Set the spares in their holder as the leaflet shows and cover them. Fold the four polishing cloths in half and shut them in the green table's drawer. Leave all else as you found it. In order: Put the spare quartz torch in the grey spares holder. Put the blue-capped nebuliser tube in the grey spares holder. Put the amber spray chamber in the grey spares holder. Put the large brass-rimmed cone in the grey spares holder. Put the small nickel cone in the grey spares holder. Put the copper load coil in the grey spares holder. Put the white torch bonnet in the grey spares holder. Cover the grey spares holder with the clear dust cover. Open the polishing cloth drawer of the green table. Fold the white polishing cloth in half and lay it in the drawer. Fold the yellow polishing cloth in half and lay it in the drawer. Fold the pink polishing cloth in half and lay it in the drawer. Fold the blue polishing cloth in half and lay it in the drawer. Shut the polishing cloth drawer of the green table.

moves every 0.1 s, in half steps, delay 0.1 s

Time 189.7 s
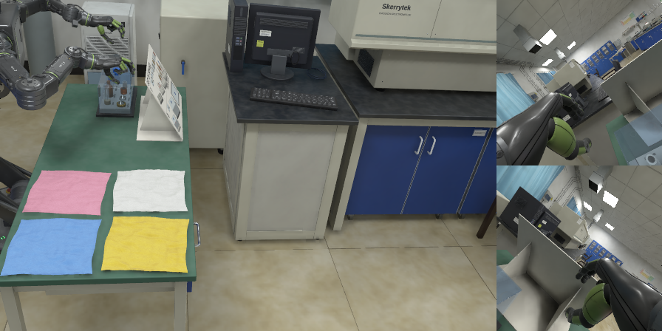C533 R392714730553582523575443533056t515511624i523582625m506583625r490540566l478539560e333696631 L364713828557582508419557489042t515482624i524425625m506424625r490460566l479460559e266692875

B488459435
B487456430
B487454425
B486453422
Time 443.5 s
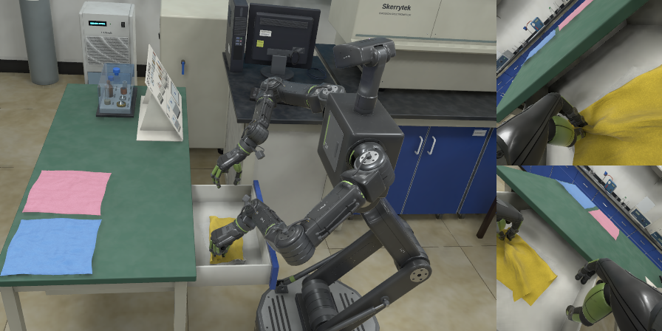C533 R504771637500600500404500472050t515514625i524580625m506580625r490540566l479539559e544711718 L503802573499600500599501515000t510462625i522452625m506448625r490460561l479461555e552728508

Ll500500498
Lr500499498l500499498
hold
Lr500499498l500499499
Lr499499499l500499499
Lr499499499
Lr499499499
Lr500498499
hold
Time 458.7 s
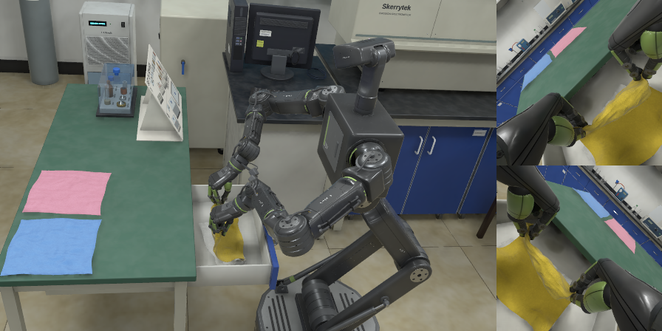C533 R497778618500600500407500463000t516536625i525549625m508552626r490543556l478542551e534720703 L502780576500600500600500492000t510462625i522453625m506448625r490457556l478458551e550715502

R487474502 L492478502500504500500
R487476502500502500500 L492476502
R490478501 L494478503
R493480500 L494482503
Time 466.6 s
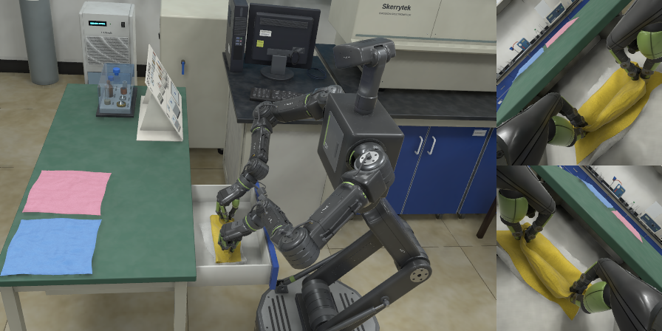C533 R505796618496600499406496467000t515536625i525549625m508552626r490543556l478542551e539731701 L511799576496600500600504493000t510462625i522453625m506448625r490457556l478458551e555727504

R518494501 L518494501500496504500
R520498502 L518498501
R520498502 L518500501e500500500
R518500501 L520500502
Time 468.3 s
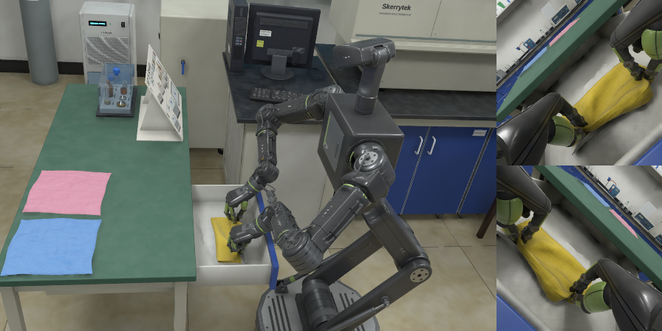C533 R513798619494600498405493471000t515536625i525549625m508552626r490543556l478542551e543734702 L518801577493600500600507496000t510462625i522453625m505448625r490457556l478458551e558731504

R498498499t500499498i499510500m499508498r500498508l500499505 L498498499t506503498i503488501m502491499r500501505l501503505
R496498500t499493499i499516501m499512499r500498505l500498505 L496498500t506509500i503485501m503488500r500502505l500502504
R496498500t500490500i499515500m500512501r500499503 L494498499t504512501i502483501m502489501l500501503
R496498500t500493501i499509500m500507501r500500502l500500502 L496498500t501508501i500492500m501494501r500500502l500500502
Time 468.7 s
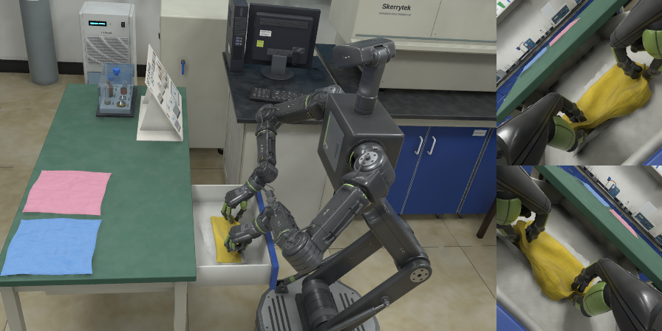C533 R512798619494600498405493471007t515536624i524557626m506559624r490541562l478540555e542734702 L517801577493600500600507496007t515464623i523442626m505441624r490458561l478461555e558731504

R496498500i499502499m500502500l501500502 L496498500t500502500i500499499m501499500r500500502
R496498500i500499499m500499500r500500502 L496498500r500500502l501500502
R498498499r500500502l500500502 Lr500500502
R498498499l500500502 L500498500r500500502l500500502
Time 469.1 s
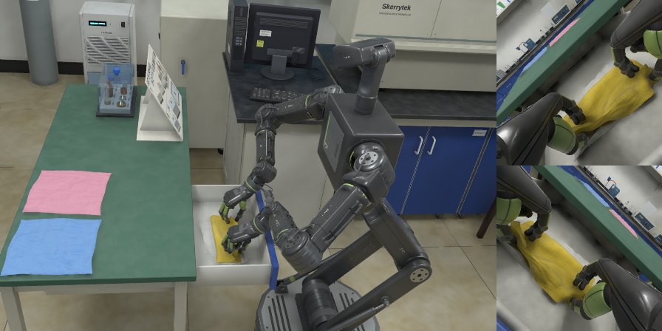C533 R510798619494600498405493471021t515529625i524565625m506565625r490541564l479539558e542734702 L516801577493600500600507496020t515471624i524436625m507436625r490459564l479461558e557730504

hold
L501498498r500501501l500500501
Lr500501501
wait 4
L502498501
hold
hold
hold
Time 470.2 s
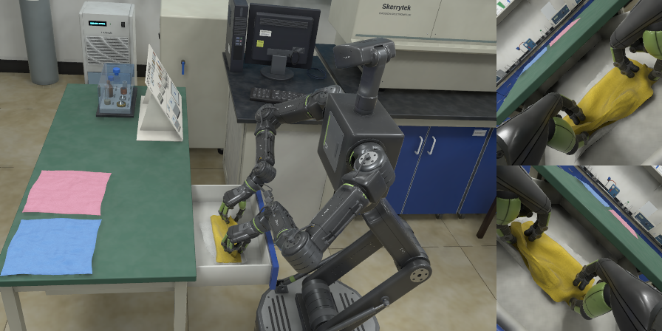C533 R510798619494600498405493471020t515529625i524565625m506564625r490541566l479539560e542734702 L516801577493600500600507496020t515471624i524436625m507436625r490460566l478461560e557730504

hold
R503500499
hold
R500502500
R500502500
hold
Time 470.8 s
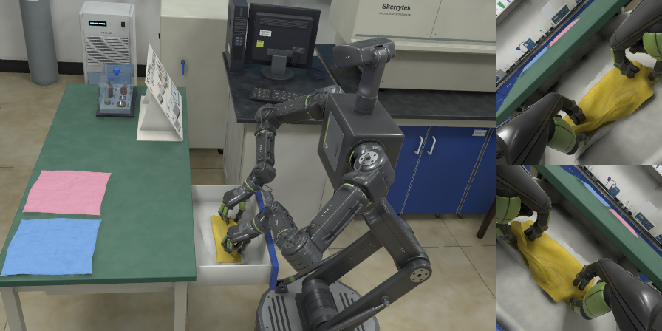C533 R510799619494600498405493471020t515529625i524565625m506564625r490541566l479539560e542734701 L516801577493600500600507496020t515471624i524436625m507436625r490460566l478461560e557730504

R503500499
R503502499
hold
R500500500
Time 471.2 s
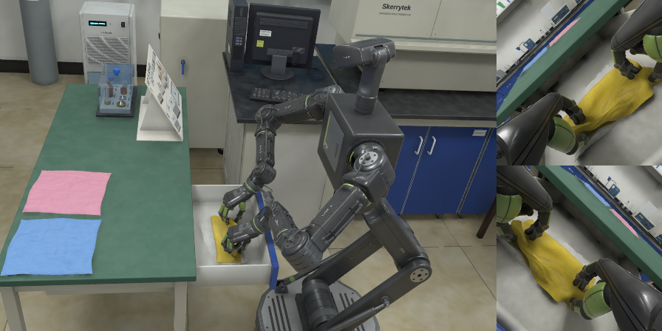C533 R510799619494600498405493471020t515529625i524565625m506564625r490541566l479539560e542734701 L516801577493600500600507496020t515471624i524436625m507436625r490460566l478461560e557730504

R500500500
hold
hold
L501498498500498500500t500501500i500499500m500499500
L500498496501498498500t500503500i500498500m500497500
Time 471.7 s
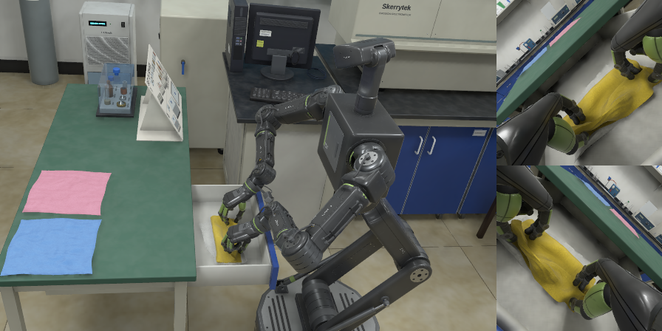C533 R510800619494600498405493471020t515529625i524565625m506564625r490541566l479539560e542735701 L516801577493600500600507496020t515471624i524436625m507436625r490460566l478461560e557730504

L498500492500498496500
L497498489500496496500t500503500i500497500m500497500
L497498489501496494500
L497498489501496494500t500502500i500497500m500498500
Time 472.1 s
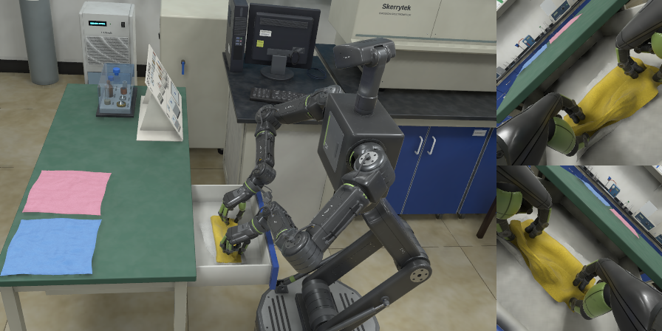C533 R510800619494600498405493471020t515529625i524565625m506564625r490541566l479539560e542735701 L515801575496600500600504498025t515474624i524433625m507433625r490460566l478461560e557730503

L496498491500498496500
L498498492499498497500
hold
hold
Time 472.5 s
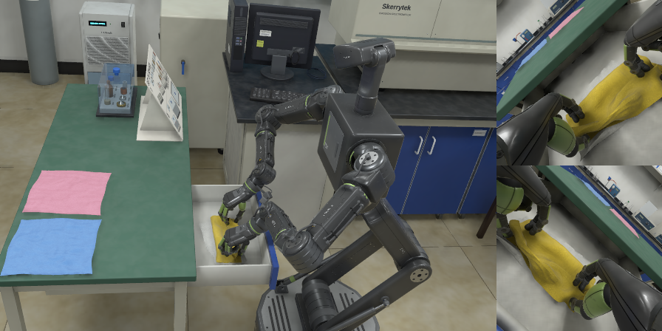C533 R510800619494600498405493471020t515529625i524565625m506564625r490541566l479539560e542735701 L515801573499600500600501500029t515475624i524431625m507431625r490460566l478461560e558729502

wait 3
Lt500495500i500504500m500505500
hold
Li500504500m500505500
Lt500496500i500504500m500505500
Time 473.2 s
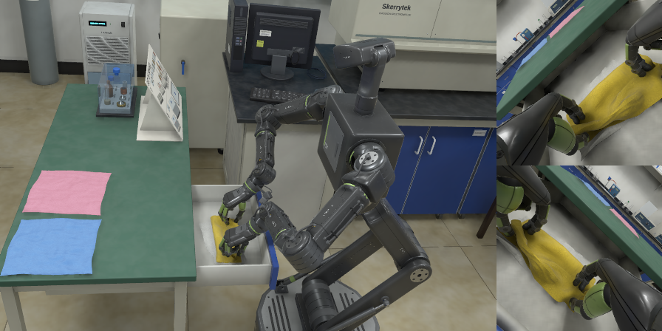C533 R510800619494600498405493471020t515529625i524565625m506564625r490541566l479539560e542735701 L515801573499600500600500501022t515471624i524434625m507435625r490460566l478461560e558729502

Li500504500m500505500
Lt500497500i500504500m500505500
Lt500497500i500504500m500505500
Lt500496500i500504500m500505500
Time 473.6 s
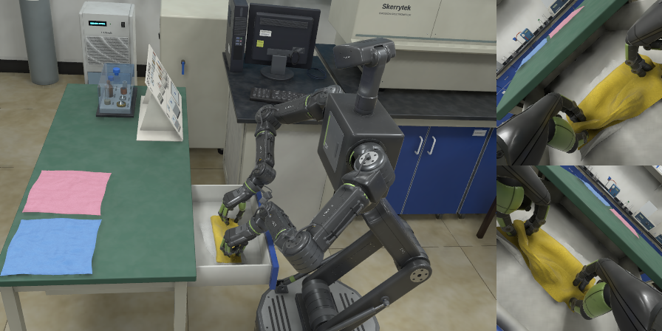C533 R510800619494600498405493471020t515529625i524565625m506564625r490541566l479539560e542735701 L515801573500600500600500501013t515468624i524439625m507441625r490460566l478461560e558729502

Li500505500m500505500
Lt500496500i500505500m500505500
Lt500496500i500505500m500505500
Lt500496500i500505500m500505500
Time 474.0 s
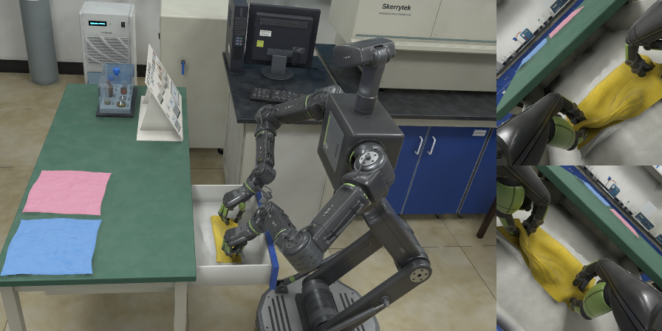C533 R510800619494600498405493471020t515529625i524565625m506564625r490541566l479539560e542735701 L515801573500600500600500501003t515464624i524444625m507447626r490460566l478461560e558729502

Lt500495500i500506500m500506500
Lt500494500i500506499
Li499507498
Lt501487496i498507498m498507496r500500499l501500499
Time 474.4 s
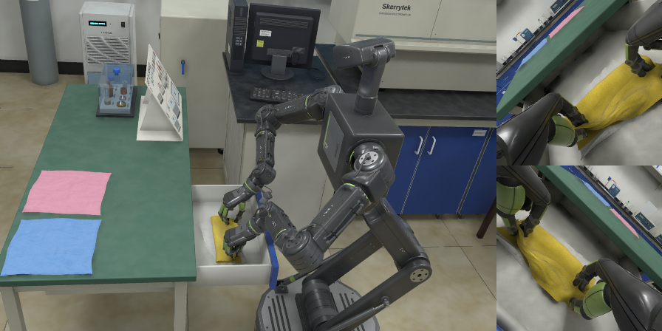C533 R510800619494600498405493471020t515529625i524565625m506564625r490541566l479539560e542735701 L515801573499600500600501501000t515464626i525449626m507450627r490460566l478461560e558729502

Lt502479492i496510496m498511493r500500497l501500497
Lt503473489i495513495m498514492
Lm498514492r500500497l501500497
L503498499r500500497e495494501
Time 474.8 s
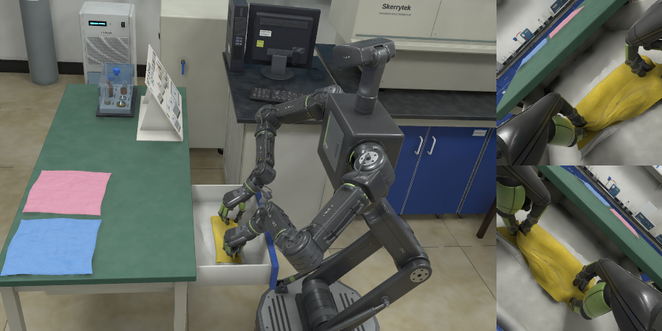C533 R510800619494600498405493471020t515529625i524565625m506564625r490541566l479539560e542735701 L515801573499600500600501501000t514463626i523451625m507450627r490460563l479461557e558729502

L504498500r500500497l500500498
Lr500500497l500500498
Lr500500497l500500498
Ll500499498
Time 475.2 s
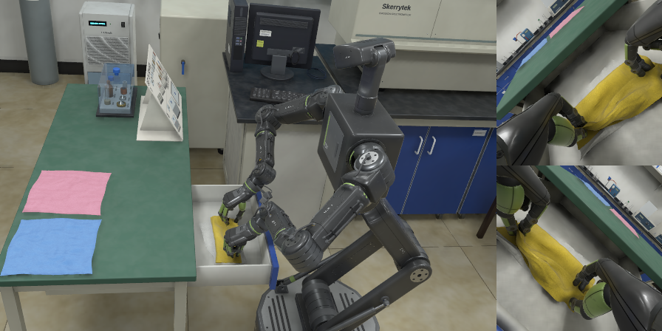C533 R510800619494600498405493471020t515529625i524565625m506564625r490541566l479539560e542735701 L515801573499600500600501501000t513463626i523451625m506450627r490460560l479461554e557728502

L504498500r500499498l500499498
hold
Ll500499499
Lr499499499
Ll500499499
Lr499499499
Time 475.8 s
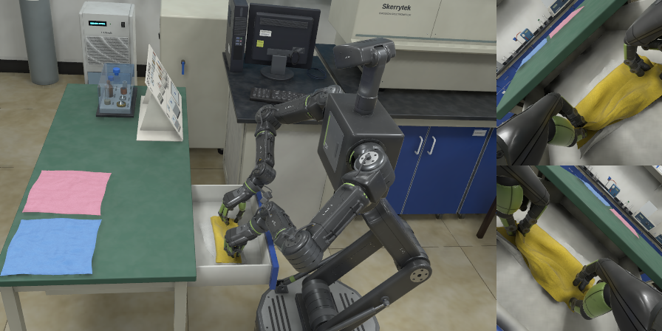C533 R510800619494600498405493471020t515529625i524565625m506564625r490541566l479539560e542735701 L515801573499600500600501501000t513463626i523451625m506450627r490459556l478459551e557728502

Lr500498499
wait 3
R502500501
R502502501
R502504501
R503504499
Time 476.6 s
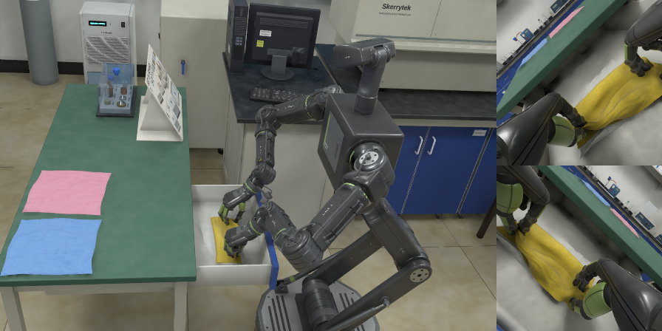C533 R510800619494600498405493471020t515529625i524565625m506564625r490541566l479539560e542735701 L515801573499600500600501501000t513463626i523451625m506450627r490457556l478458551e557728502

hold
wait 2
L502494501501500498500
L502490501499500497500
Rt500501500 L502486501500502496500
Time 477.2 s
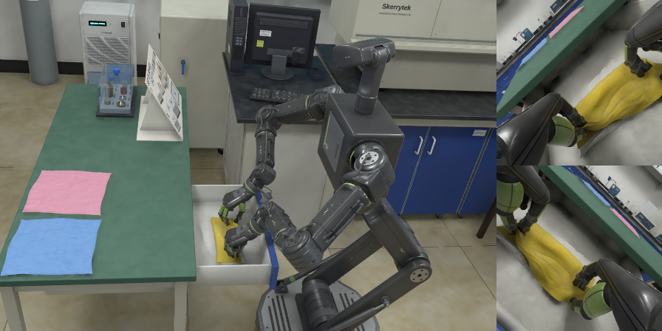C533 R510801619494600498405493471020t515529625i524565625m506564625r490541566l479539560e542735701 L515801573500600500600500501000t513463626i523451625m506450627r490457556l478458551e557728502

L501482503500502493500
Rm500501500 L501476503500500493500
L502474504501500491500
L504476505499500490500
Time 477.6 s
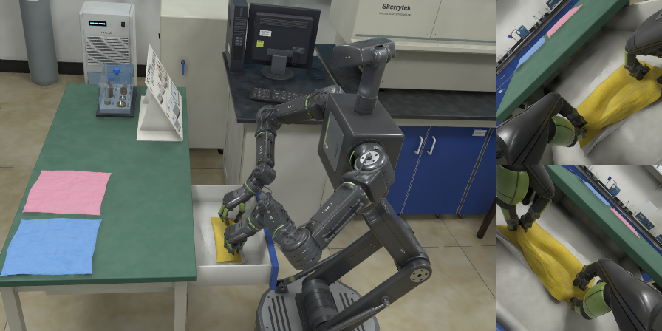C533 R510801619494600498405493471020t515530624i524565625m506564625r490541566l479539560e542735701 L516797574505600500600495500000t513463626i523451625m506450627r490457556l478458551e556725502

L504476505499500490500
L506476506502500489500
Rt501500499 L509476505502500489500
L510478506499500490500
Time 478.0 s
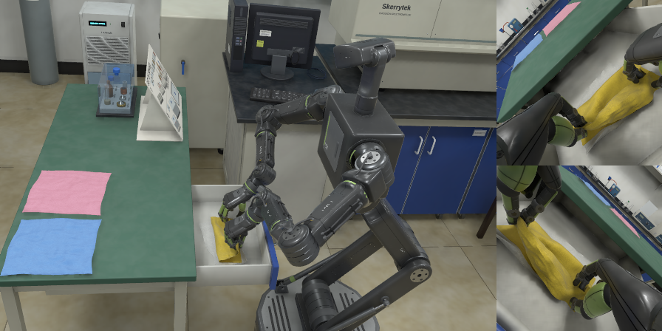C533 R510801619494600498405493471020t515530624i524565625m506565625r490541566l479539560e542735701 L517792575512599500599488500000t513463626i523451625m506450627r490457556l478458551e554722502

L512478507499500490500
L516480509500500488500
Rt500505499i499498499m500497499r500500499l500500499 L517482507499498490500e488486505
Rt501512497i499495499m500494498r500500497l501500497 L515484506500498493500
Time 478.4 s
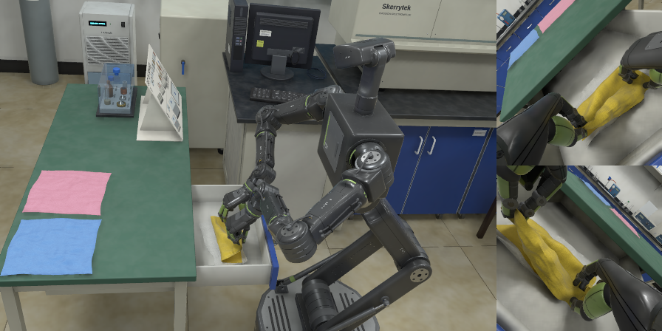C533 R510801619494600498405493471020t515530623i524565625m506565625r490541566l479539560e542735701 L519788576520598500598480500000t513463625i523450626m506450627r490457556l478458551e552720503

Rt501517495i499492498m499492497 L513486505501500494500
Rt501512497r500500497l501501497 L511490504501500494500
Rt500503500i500498500m500498500r500500497 L508492502500498496500
Rt500497502i500500501m500500501l500500498
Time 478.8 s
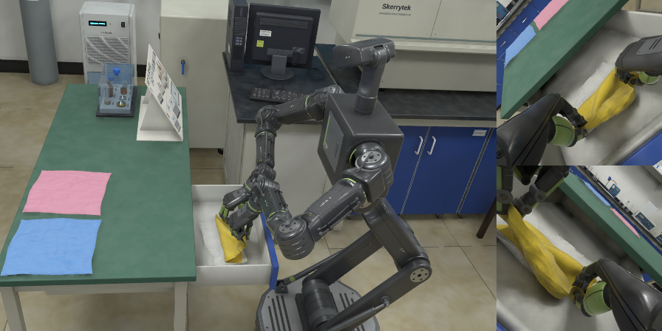C533 R510801619494600498405493471000t516544620i523558623m506558623r490541562l479539557e542735701 L522785578525597500597475501000t513463625i523450626m506450627r490457556l478458551e550718504

Rt499495502i500501501r500500497l500500498
Rm500500501l500500498
Rt499496502r499501498
Rm500501501r499501500 L503498499
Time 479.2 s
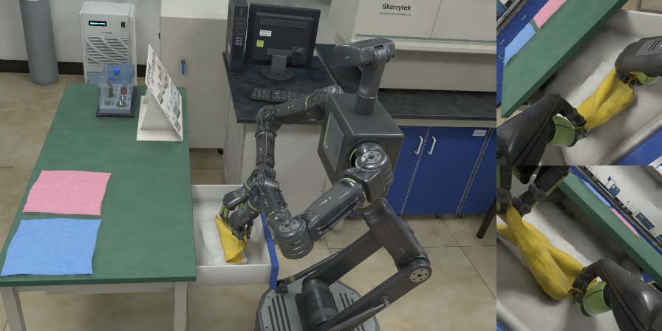C533 R510801619494600498405493471004t516539622i523558624m506558624r490541559l479540554e542735701 L522785578526597501596474502000t513463625i523450626m506450627r490457556l478458551e550718504

Rt500497501i500501501r500501502l500500501
Rr500500503l500500502
Rr500499503l500500503
Rr500499503
Rl501500502 L503496499
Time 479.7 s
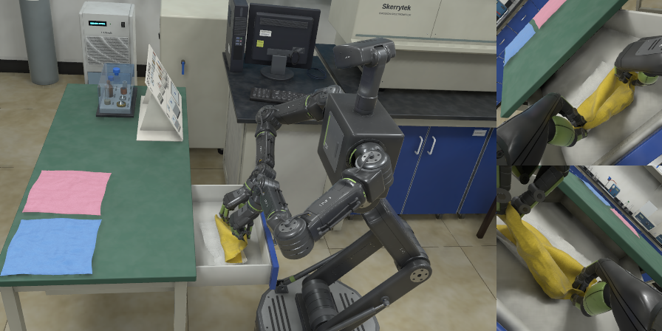C533 R510801619494600498405493471007t515536624i523559625m506559625r490541561l478540555e542735701 L523785578526597501596474502000t513463625i523450626m506450627r490457556l478458551e550718504

L503492502500500496500
Rr500500501 L502490504501500491500
Rt500499500l500499501 L503486506501498487500
Rr500500501 L506484510500496484500
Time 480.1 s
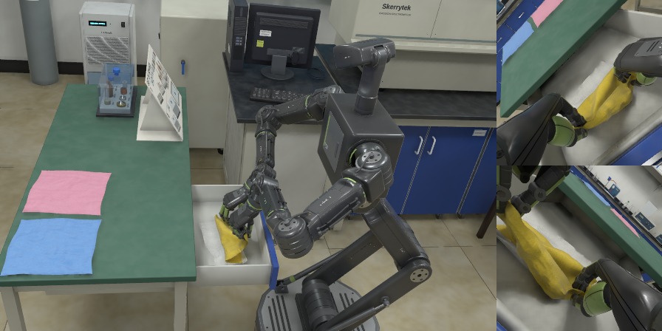C533 R510801619494600498405493471007t515536624i523558625m506559625r490540564l479540557e542735701 L523784579529596501596471502000t513463625i523450626m506450627r490457556l478458551e549718504

R500500500500500500500 L505482512500496484500
L506482510500498484500
L507482508500498484500
R502500501 L507484508502498485500
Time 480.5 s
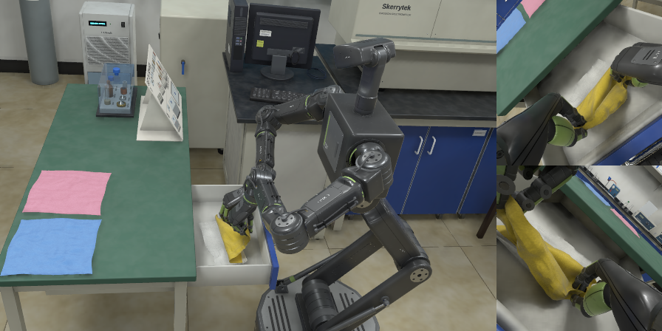C533 R510801619494600498405493471008t515535624i523559625m506559625r490540564l479539558e542735701 L524781581541591502591459505000t514463625i523450626m506450627r490457556l478458551e547716507

L505486507501498487500
L503488506501498491500
hold
L503496499501500498500
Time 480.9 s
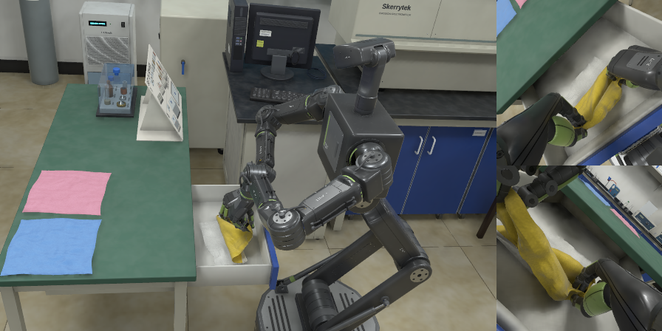C533 R510801619494600498405493471008t515535624i523559625m506559625r490540564l479539558e542735701 L525778583549587503587451506000t514463625i523450626m506450627r490457556l478458551e545716509

hold
hold
hold
hold
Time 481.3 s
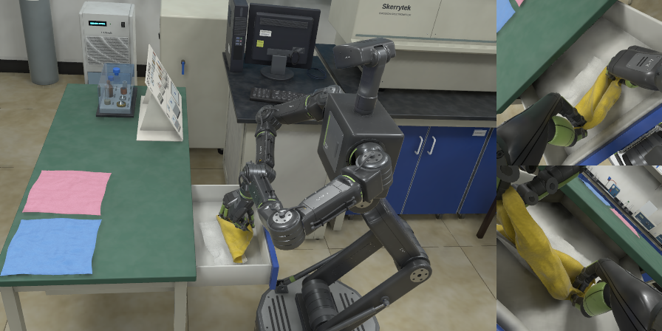C533 R510801619494600498405493471008t515535624i523559625m506559625r490540564l479539558e542735701 L525777583550586503586450506000t514463625i523450626m506450627r490457556l478458551e545716509

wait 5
L501502498
L502504497
L503508495
L504510493501500503500
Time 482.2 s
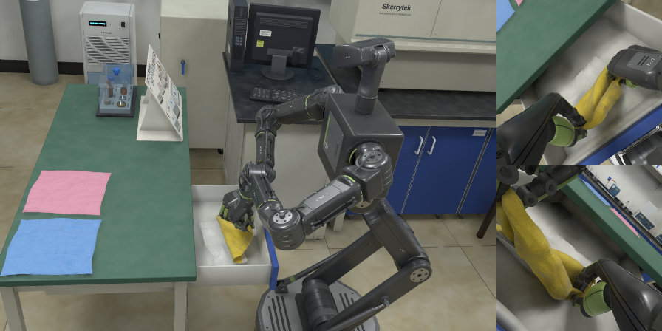C533 R510801619494600498405493471008t515535624i523559625m506559625r490540564l479539558e542735701 L525778583550587503586450506000t514463625i523450626m506450627r490457556l478458551e545716509

L504514493
L504516493501500503500
L502516492498500503500
L504516493500502504500e503498495
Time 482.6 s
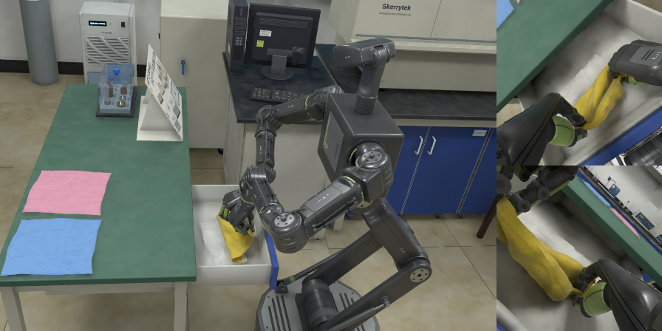C533 R510801619494600498405493471008t515535624i523559625m506559625r490540564l479539558e542735701 L526781581549587504587451506000t514463625i523450626m506450627r490457556l478458551e547717508

L504516493500502504500e504500493
L502516492500500504500
L502516492500500504500
L502514492500502504500
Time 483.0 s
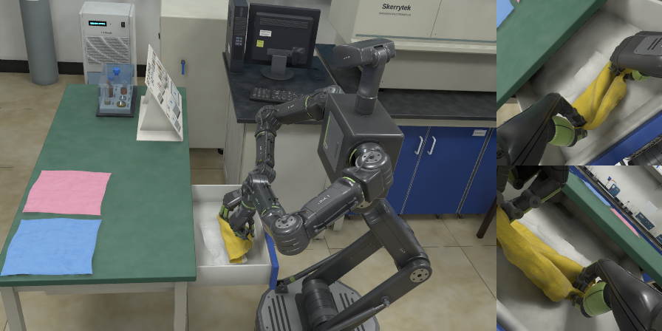C533 R510801619494600498405493471008t515535624i523559625m506559625r490540564l479539558e542735701 L526786580546589503589454505000t514463625i523450626m506450627r490457556l478458551e548718506

L500514493499502506500
L495514493500500507500
L492514493500500507500
L491512492500502507500
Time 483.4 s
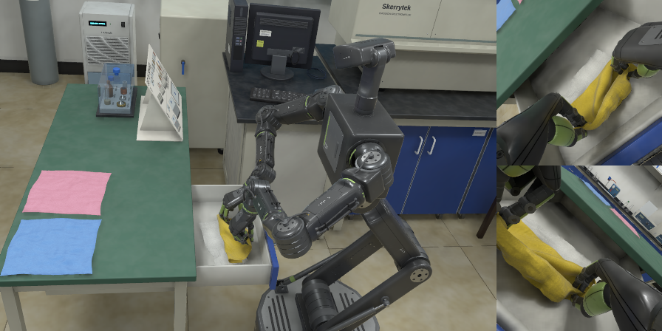C533 R510801619494600498405493471008t515535624i523559625m506559625r490540564l479539558e542735701 L525789578542591502591458504000t514463625i523450626m506450627r490457556l478458551e549720505

L490510494500502507500
L490510494500500507500
L489512496499500506500
L487512495499502506500
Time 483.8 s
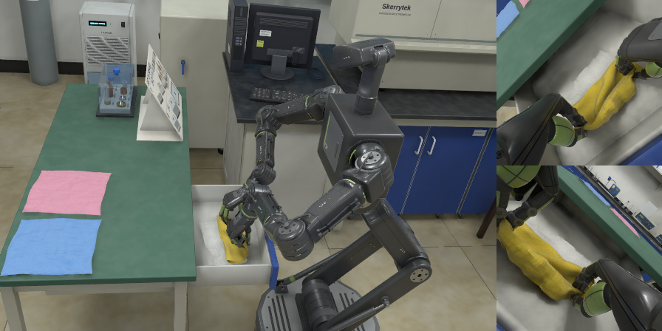C533 R510801619494600498405493471008t515535624i523559625m506559625r490540564l479539558e542735701 L523792577537593502593462504000t514463625i523450626m506450627r490457556l478458551e550721505

L486510496499502506500
L487508495500502504500
L486508496501502505500
L486508496501500505500
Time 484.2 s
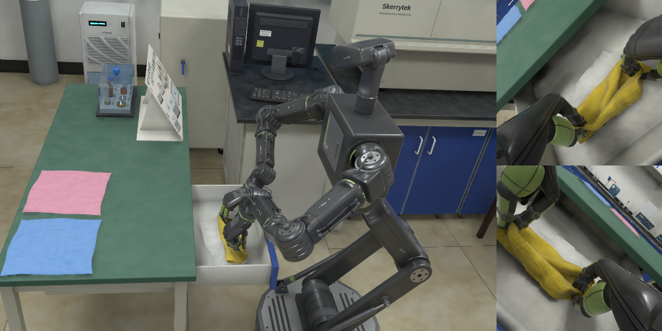C533 R510801619494600498405493471008t515535624i523559625m506559625r490540564l479539558e542735701 L519795575534594501594466503000t514463625i523450625m506450627r490457556l478458551e551722505

L486506496500500504500
L485506498500500504500
L485506498499500506500
L483504497499500506500
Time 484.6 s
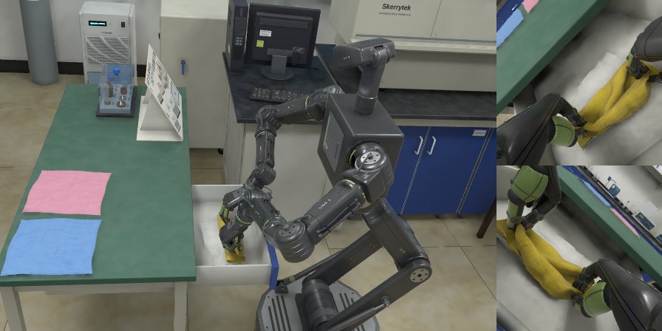C533 R510801619494600498405493471008t515535624i523559625m506559625r490540564l479539558e542735701 L516797575531595501595469502000t514463625i523450625m506450627r490457556l478458551e551723505

L483504497501500505500
L484504500501500505500
L484504500500500504500
L483502502499500506500e494496506
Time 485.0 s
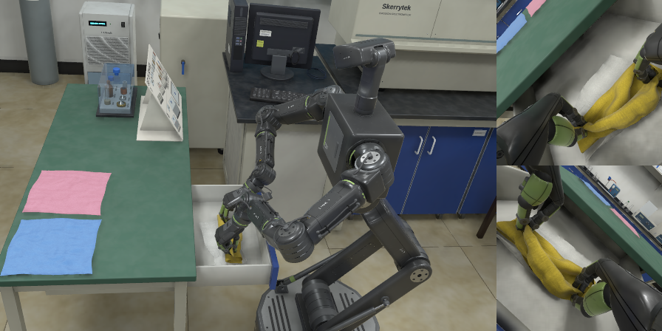C533 R510801619494600498405493471008t515535624i523559625m506559625r490540564l479539558e542735701 L512798574527596501596473502000t514463625i523450625m506450627r490457556l478458551e551723506

L484502500500500507500
L484502500
L486502501500500504500
L487500502500500504500
